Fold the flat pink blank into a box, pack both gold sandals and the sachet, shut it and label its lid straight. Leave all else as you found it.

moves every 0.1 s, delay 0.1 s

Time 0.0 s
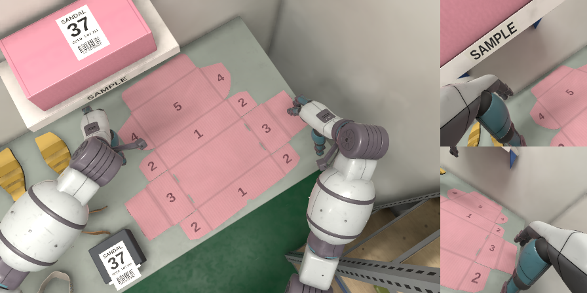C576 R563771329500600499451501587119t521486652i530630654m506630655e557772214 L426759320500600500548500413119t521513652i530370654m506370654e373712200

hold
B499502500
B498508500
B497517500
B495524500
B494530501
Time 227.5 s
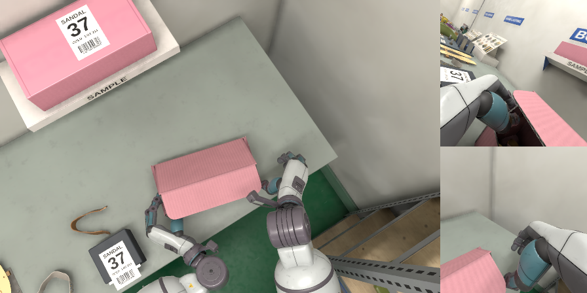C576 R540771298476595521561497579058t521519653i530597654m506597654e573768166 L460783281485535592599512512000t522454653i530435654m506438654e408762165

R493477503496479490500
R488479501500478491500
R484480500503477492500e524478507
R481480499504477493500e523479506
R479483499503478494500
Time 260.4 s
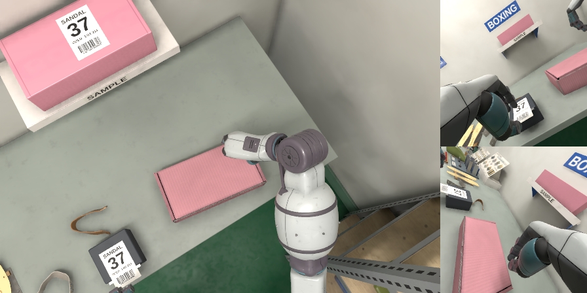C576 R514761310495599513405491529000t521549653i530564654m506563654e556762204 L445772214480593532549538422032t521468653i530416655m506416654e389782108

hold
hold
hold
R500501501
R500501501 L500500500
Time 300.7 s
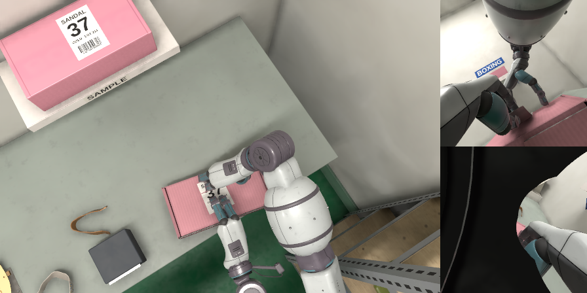C576 R507784294504600502402504482064t521516654i530600655m505600655e570755204 L502779276469559574523580445009t521457653i530428654m506428655e426766161

Lt500497500i500504500m500505500
Lt500497500i500504500m500505500
Lt500497500i500505500
Lt500497500m500501499
Lt500496500i500501500m500500499
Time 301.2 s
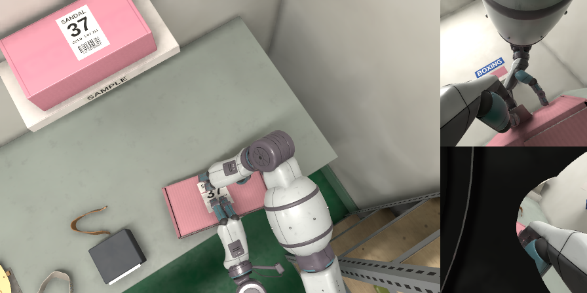C576 R507784294504600502402504482064t521516654i530600655m505600655e570755204 L502779276469559574523580445000t521454653i530434655m506434655e426766161

Lt500499499i500502499m500502499
Lt501486495i499510496m500507498
Lt503473489i499519492m501511495
Lt505463482i499524488m501513493
hold
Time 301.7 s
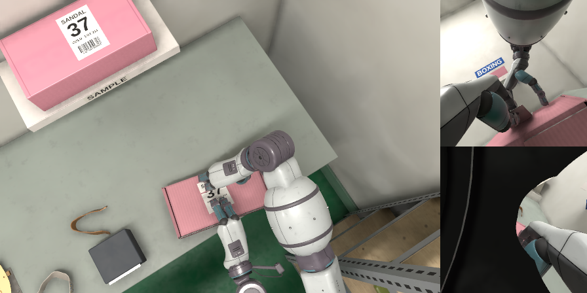C576 R507784294504600502402504482064t521516654i530600654m505600655e570755204 L502779276468559574523580445000t522452653i530436654m506436654e426766161

hold
Lt505465483i499523488
Ri500507501
hold
hold
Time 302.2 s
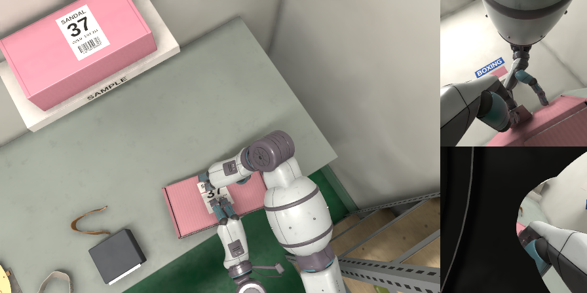C576 R507784294504600502402504482064t521516654i530600655m505600655e570755204 L502779277468559574523580445000t522451652i530437654m505436654e426766161

L500501501
Ri500508500
L499502501499500500500
Le498498502
hold
L500501501
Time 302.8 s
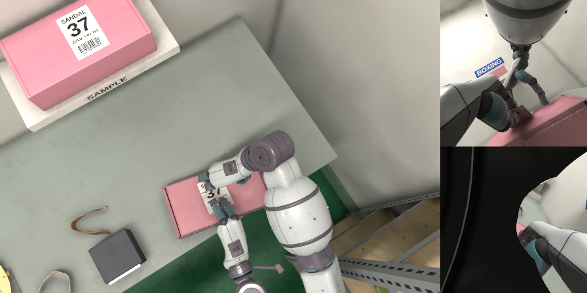C576 R507784294504600502402504482064t521516654i530601655m505600655e570755204 L501779276469560574523580445000t522451652i530437654m505436654e425766162

hold
L500501501
Re489509496
Re478517495
Re472520495
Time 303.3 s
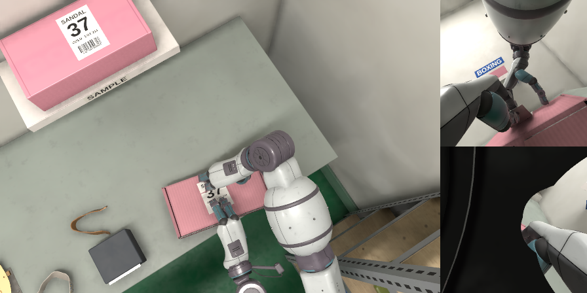C576 R507784295504600502402504482065t521516654i530601654m505600655e568756203 L501779276468560574523580445000t522451652i530437654m505436654e425765162

Ri500506501e471519495
R500509501e471517495
Re475514496
hold
R499510500i500505500
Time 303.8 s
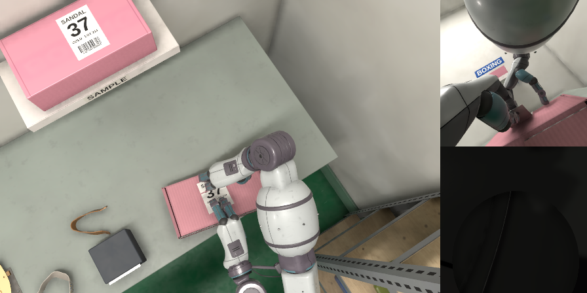C576 R507784295503600502402504481065t521516654i530601655m505600655e554764202 L501779276468560574523580445000t522451652i530437654m505436654e425765162

hold
hold
R500509500500501499500
R500508500499501502500e507499497
R501507501499501503500i499504501e511497497
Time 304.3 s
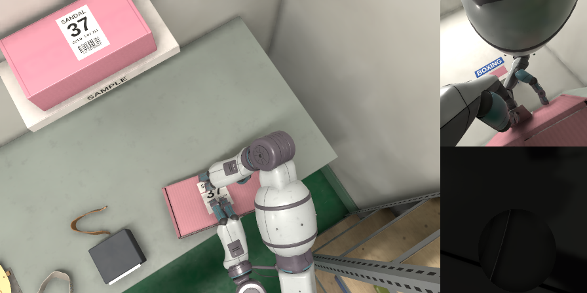C576 R507784295503600502402503482065t521516654i530601655m505600655e553765202 L501779276469560574523580445000t522451652i530437654m505436654e425766162

R501505501499501503500e511496498
R501504500498502504500i500501500e510496497
R501504500498502505500i500497500e509497497
R501504500498501506500i500496499e508497497
R501504500498501506500e508498498
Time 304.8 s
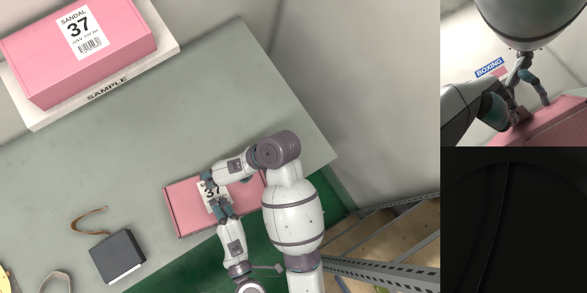C576 R507784295497600499401497484067t521515653i530604655m505600655e558762202 L501779277468560574523580445000t522451652i530437654m505436654e425765162

R501504500498501505500t501501500i500498500e505499498
Ri500499500
L499498501500501500500
Rt501501500 L498498501500502500500
L497497502500503500500
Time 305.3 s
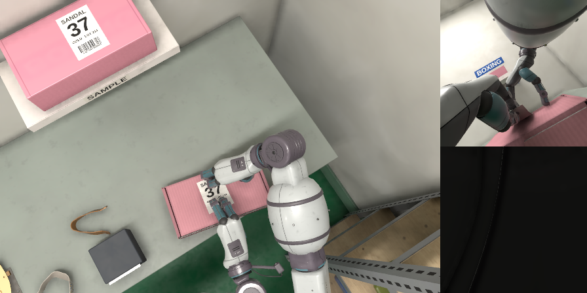C576 R507784295491600497402491485065t521515653i529600655m505600655e560761202 L501779277469560574523580445000t522451652i530437654m505436654e425765162

L497497502
Rt501502500 L497497502500502500500
L498497501500502500500
Rt502502500
L500500501t503465483m502513493
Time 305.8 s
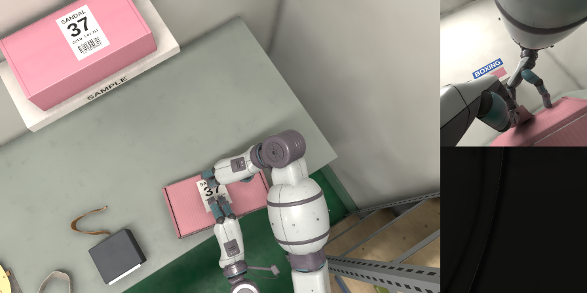C576 R507784295491600497402491485065t521515653i529600655m505600655e561761202 L500777277472560575520580444000t522451652i530437654m505436654e421765162

hold
hold
Rt502502500 Lm499512494
hold
L500500500
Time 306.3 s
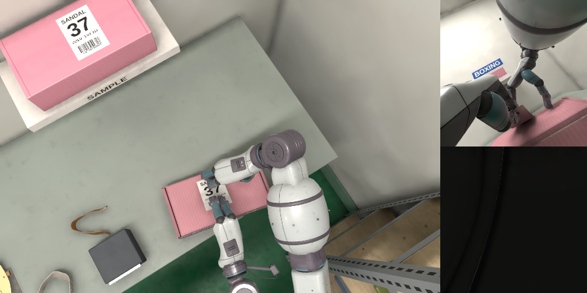C576 R507784295491600497402491485065t521515653i529600655m505600655e561761202 L500777277472560575520580444000t522451652i530437654m508436654e420765162

Rt502503500
hold
hold
R497502500501500498500e509495500 L500502500
R495499500502500494500e518488502 L501504499
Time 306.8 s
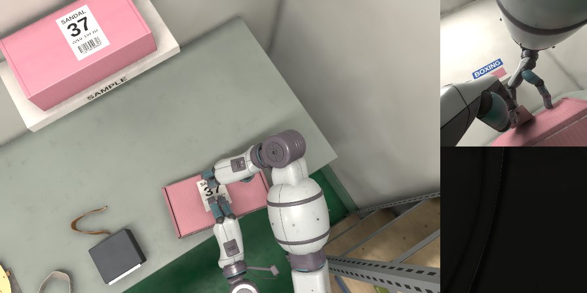C576 R507784295491600497402491485064t521515653i529600655m505600655e561761202 L500777277472560575520580444000t521451652i530437654m506436654e420765162

R496498500503500493500t502502501e516489503 L501505499
R497498499502500495500t500499500 L500504499
R498501498501500496500t499498500 L500505499
R499502500501500497500 L500504500
R499504500501500498500t499499500
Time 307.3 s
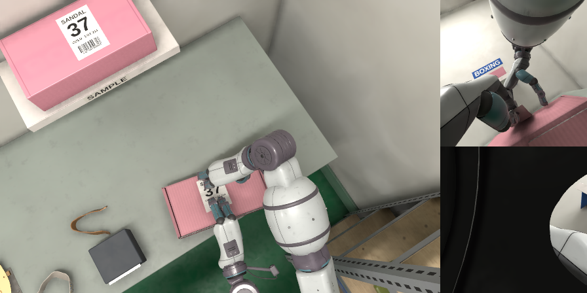C576 R506783295501600500401501485063t523517653i529600655m505600655e566757203 L500778277472560575520580444000t521451652i530437654m506436654e421766162

R500505500
R500504500500500499500
R500505500
R500507500
R500508500
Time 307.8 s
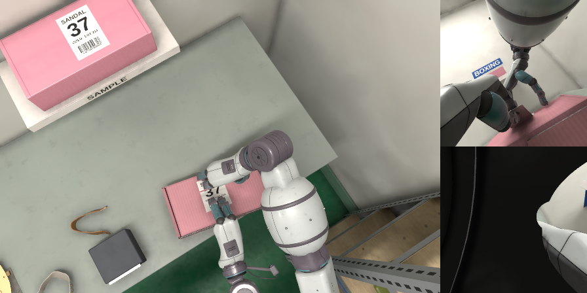C576 R506784295504600501401504484064t522516653i530600654m505600655e566757203 L500779277472560575520580444000t521451652i530437654m506436654e421766162

R501508500
Ri501502501
hold
hold
R500506500i500502500 Lt503473489i498518492m501510495
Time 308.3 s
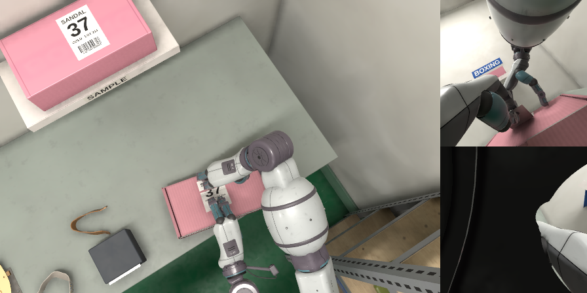C576 R506785295503600501401503484064t522516653i530599655m506600654e566757203 L500780277472560575520580444000t521451652i530437654m506436654e421766162

R500507500m501500500 Lt501491497i499506498m500503499
R500508500 Lt500501500i499500500m500499500
Ri500503500 Li499499500
L501499500m500499500
Ri500504500 Lt500500499i500499500m500499500
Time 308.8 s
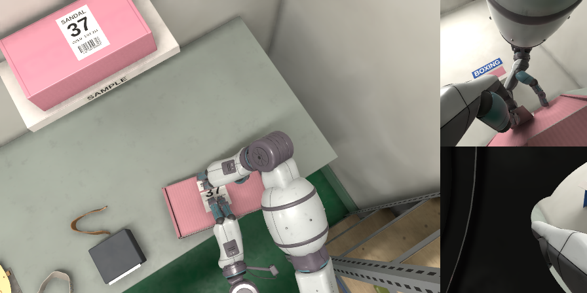C576 R506785295503600501401503484063t522516653i530599654m506600654e566758203 L500779277472560575520580444000t522453653i530436654m506435655e421766162

Rm500501501 L500498501t500502500i500497500m500497500
Lt500506500i500492500m500491500
Ri499504501 L500498500500501500500t500509500i500490500m500490500
L500499499500502500500t500508500
L500498499500504500500t500505499
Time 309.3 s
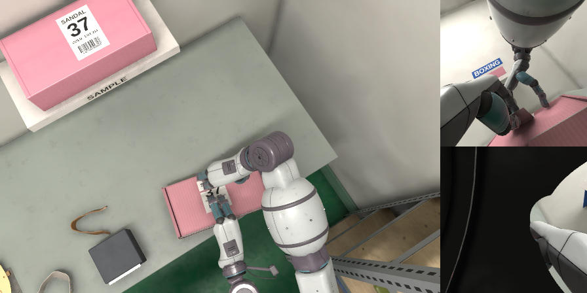C576 R506785295503600502401503484064t522516653i530599654m506600654e566758203 L500779277472560575520580444012t521460653i530428654m506427655e420766162

R500508500 L501498498500505500500
Ri499505500 L501498497500505500500i500499500
L501498496500504500500t499498500
Rm500501501 L501497496499503499500t499497500
Lt499496500
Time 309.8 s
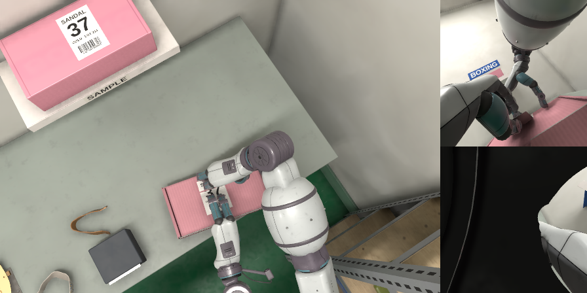C576 R506785295502600501401503484064t522516653i530600655m506600654e566758203 L500779277478560577516580443023t522467653i530424654m506424655e415766161

Lt500495499
L502499499500500500500t500495499
hold
L501500499t501496499
hold
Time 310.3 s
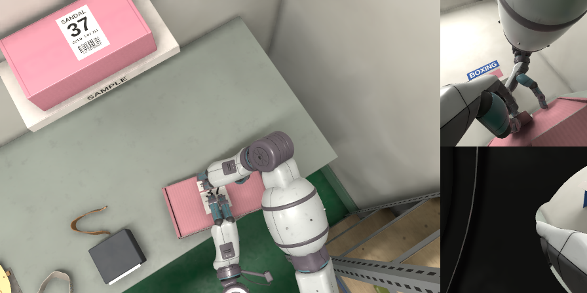C576 R506785295502600501401503484064t522516653i530601654m506600654e566758203 L500778276479560577516580442019t520464653i530424654m506424655e415766161

Ri500503500 L501500498500499500500t501496500
Rm500502502 L502499498500497500500t501497500
Ri500502501 L503499497499497500500e508499501
L504499497499497500500e508499502
L504498497500497500500
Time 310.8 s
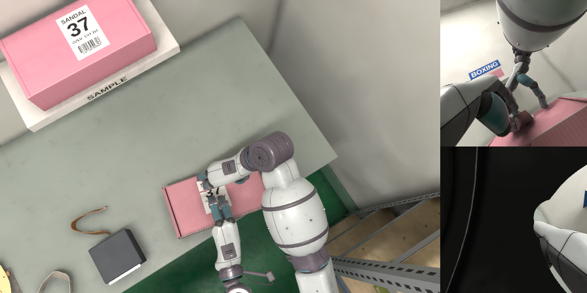C576 R506785295502600502401503484064t522516653i530601655m506600654e566758202 L500778275477560577517580442017t521462653i530424654m506424655e416766161

Ri500502500 L504499496500497500500
Rm499503501
L501499499t501500500
Lt500501500
hold
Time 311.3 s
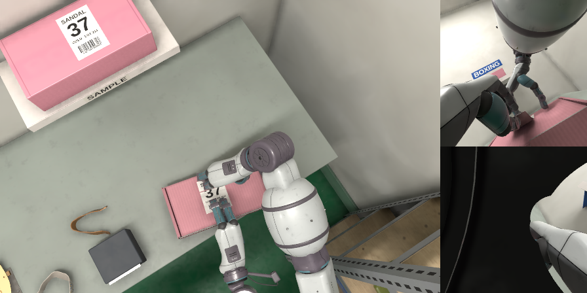C576 R506785295502600502401503484065t522516653i529601655m506600655e566758202 L502777274474560576519580443016t522460653i530424654m506424655e419766161

Ri500501500
hold
L500501502
Rm499503501 L500501503
Ri501501500
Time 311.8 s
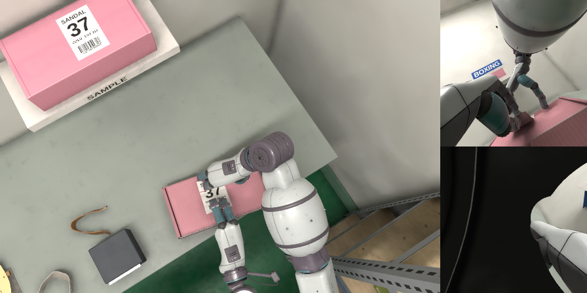C576 R506785295502600502401503484064t522516653i529601655m506600654e566758202 L502777274474560576519580443016t522461653i530424654m506424655e419766161

hold
Ri501500500
hold
L500501499
Rm500503501 L501501496500501500500
L502501493500503500500
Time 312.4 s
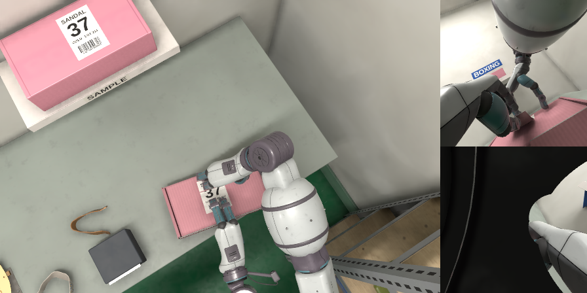C576 R506785295502600502401503484064t522516653i530601654m506600654e566758202 L501777274474560576519580443016t522461653i530424654m506424655e419766161

L502500491500504500500
L502500489500505500500
Ri500499500m500503502 L502499487500506500500
L501499489500505500500
L500499495
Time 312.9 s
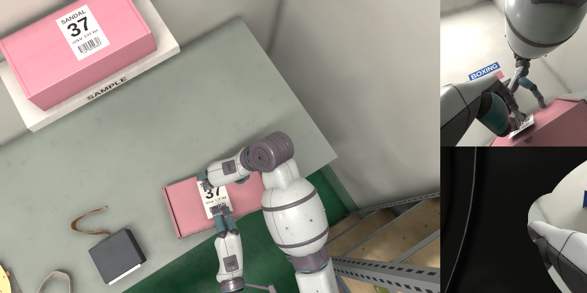C576 R506785295502600502401503485064t522516653i530601654m506600654e566758202 L503777268481560578514580442016t522461653i530424654m506424655e414768158

hold
Rm500504502
hold
R501505500t500504500i500496500m500497501 L503503496t500497500i500503500m500504500
R501501500t500505500i500495500m500495500 L507508487502500501500t500496500i500504500m500505500e508511483
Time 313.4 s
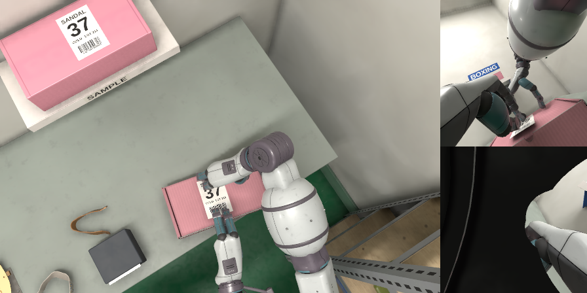C576 R506785295502600502401503485064t522516653i530601654m506600654e566758202 L503777267482560578514580442016t522461653i530424654m506424655e412768158

R501497501i500495500 L510513482504500501500t500496500i500504500m500506500e513514477
R501492501t499504500i500495500m500495500 L511518481505499501500t500496500i500504500m500506500e516513477
R500489501501501499500t499504500i500495500m500495500 L511521485506498501500t500496500i500504500m500506500e521512476
R498491501501503500500i500495500m500495500 L511528488505497502500t500496500i500505500m500506499e525511478
R495493502501505501500t500504500i500495500m500495500 L509531493505496502500t500496500i500505500e523506488
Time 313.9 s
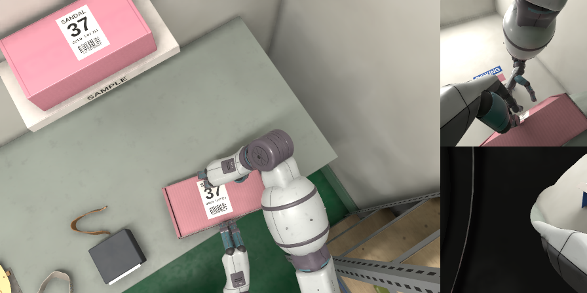C576 R506782295504600502401504486050t521523653i530592654m506593655e566757203 L508785259479553582513585448002t522454653i530430655m506433655e419774147

R491493504502509503500t500504500i500495500m500495500 L507529498504496501500t500496500i500505500e523502492
R488495505503511504500t500504500i500495500m500495500 L505527502503496500500t500496500e526503489
R488495504503512504500t500504500i500495500m500495500 L503526503502496500500t500496499i499503499m500501500e526502489
R489495504503512504500t500504500i500495500m500495500 L501520505502497501500t501485494i499511495m500505498
R488495505503511504500t500505500i500495500m500495500 L499509508t502480492i499514494m500506497
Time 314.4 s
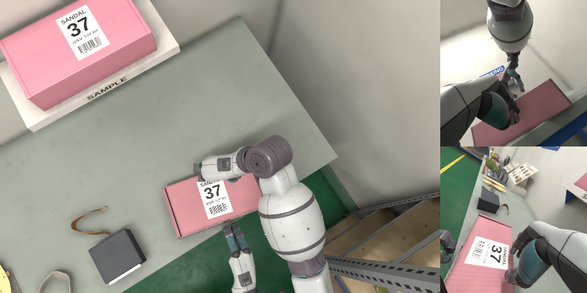C576 R500778298499600506400499503036t521528653i530584654m506585655e564760201 L510799259472547583515588455000t522450653i530435655m506437654e432776142

R489498505502509503500t500505500i500495500m500495500 L497503510t501488496i499509497m500503499
R490499506502506502500t500505500i500495500m500495500 L495502511t501497499i500503499m500499500
R492500506501504501500t500505500i500495500m500495500 L495501511t500501500i500501500m500498501
R493501506t500505500i500495500m500495500 L496501512
R494502506t500505500i500495500m500495500 L496501513
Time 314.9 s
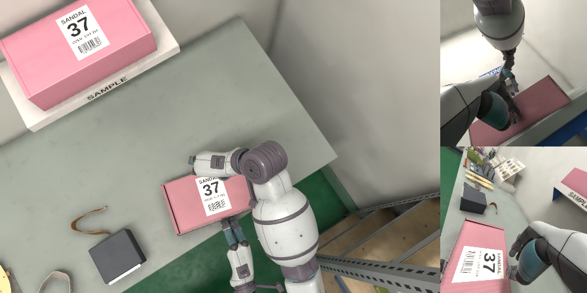C576 R495776301496599509401495516021t522535653i530576655m506577655e560763198 L508800265471546584515589456000t521450653i530436655m506437654e434775144

R494503506t500505500i500495500m500495500 L495501513
R494503506t500505500i500495500m500495500 L495500512
R494502506t500505500i500495500m500495500 L495500512i500501499
R494502506t500505500i500495500m500495500 L495500513
R494502506t500505500i500495500m500495500 L495500513
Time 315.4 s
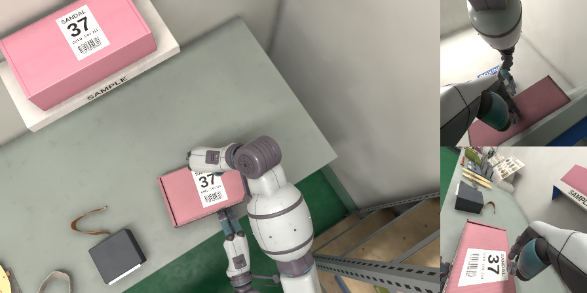C576 R492777304496599509401495516006t522543653i530569655m506569655e557763201 L506800271471546584515589456000t521451653i530436654m506437654e434773147

R495502505t500505500 L497501510
Rt500506500
Rt500501499i500498499
R500500499t501510496i499493497m500496498
Rt502522491i499485494m500492496 Lt501498499
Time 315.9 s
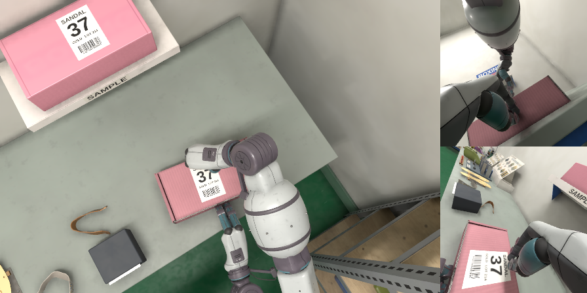C576 R490778306496599509401495516000t522548653i530564655m506565655e556763203 L505800274471547584515588456000t521450653i530435654m506437654e434772150

Rt503527489i499483492m501491495 Li500502500
Rt502518494i499487495m501496498
R500501500t501509497i500493497m501500500 L500500499t501497500
Rt500501499i500498499m499502501 Lt501497500i499502499
Rt500499499i501499499m499502501 L500500499
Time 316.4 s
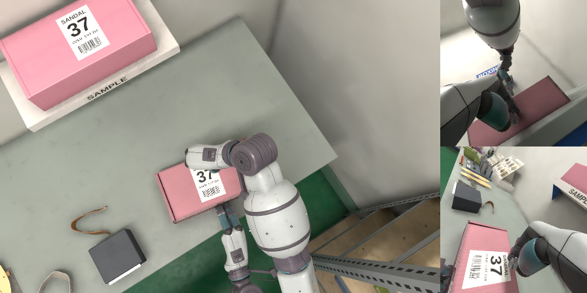C576 R490778306496599509401495516000t521552652i530564655m507561653e556763203 L505800274471547584515588456000t521450653i530436655m506437654e434772149

Ri500499500
hold
R500502500t500501500
R497507502500498500500
R495512504500497500500e493503502
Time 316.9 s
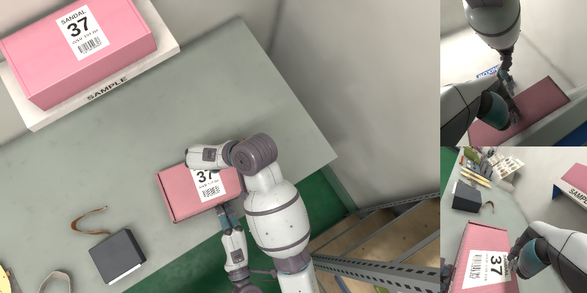C576 R490778306496599510401495516000t521549652i531565655m506563654e556763203 L505800274471547584515588456000t521450653i529435655m506437654e434772149

R494513505500497500500i500498499 Lt501498499i500502499
R495513504t501502500
R497509502
R500509500
R501508500
